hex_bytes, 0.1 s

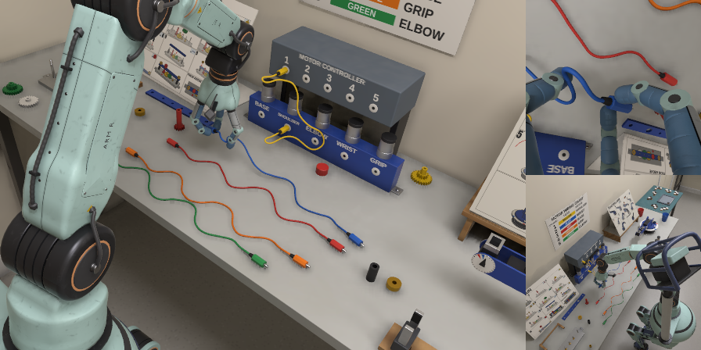R -63 649 937, -12 99 11, -77 -16 62, 37, tips 0 -55 146, 13 3 140, -12 1 139. Base. Camera 729, 5 64 77, 100 -8 0

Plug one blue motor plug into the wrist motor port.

8007FB795800800800E5280082B7E6800800800800800800800800800
